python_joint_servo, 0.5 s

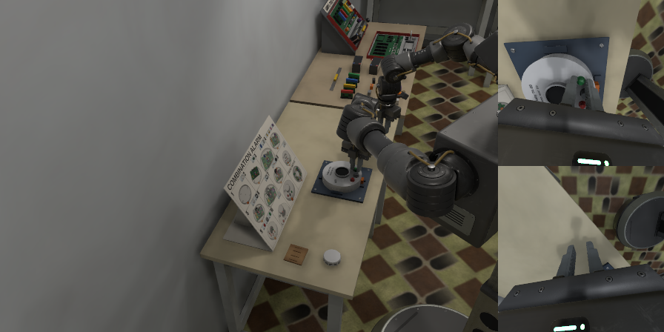R joints 95 24 -125 75 -59 12 53, 604 -274 107, 0 0 -100, -100 0 0, 22. L joints 81 -17 -114 47 -69 8 82, 550 -59 61, 0 0 -100, -97 -26 0, 17. Torso joints 805. Base. Camera -306 984 1227, 64 -41 -65, -60 -79 -9
right.servo_j([1.650, 0.418, -2.176, 1.305, -1.028, 0.215, 0.923])
right.gripper.move(0.022)
left.servo_j([1.421, -0.304, -1.989, 0.812, -1.198, 0.147, 1.432])
left.gripper.move(0.017)
torso.move(0.805)
base.move(0.000, 0.000, 0.000)

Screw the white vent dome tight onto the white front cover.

right.servo_j([1.657, 0.418, -2.175, 1.310, -1.033, 0.217, 0.926])
left.servo_j([1.496, -0.121, -1.896, 1.200, -1.247, 0.044, 1.599])
torso.move(0.802)
